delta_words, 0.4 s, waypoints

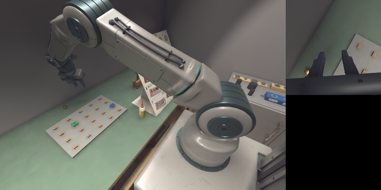R -364 428 627, 1 92 39, 100 0 -2, 34. Base. Camera 562, 1 62 78, 100 -1 0

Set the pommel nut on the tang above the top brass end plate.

R left 103 down 83 near 60 tipaway 7 ccw 12 tipleft 1
